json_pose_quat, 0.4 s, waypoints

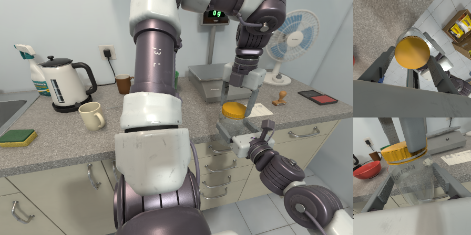R 368 485 78, 0 100 -8, 100 0 -1, 93. L 368 492 143, 0 -1 -100, 49 -87 0, 81. Camera 74 89 433, 18 79 -58, 97 -23 0
{"right": {"position": [0.368, 0.485, 0.078], "rotation": [0.483, -0.521, -0.517, -0.479], "gripper": 0.093}, "left": {"position": [0.368, 0.492, 0.143], "rotation": [0.002, 0.967, 0.254, -0.001], "gripper": 0.081}}

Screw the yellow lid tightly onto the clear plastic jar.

{"right": {"rotation": [0.482, -0.518, -0.518, -0.480], "gripper": 0.087}, "left": {"position": [0.368, 0.493, 0.141], "rotation": [0.002, 0.990, -0.144, -0.002], "gripper": 0.073}}
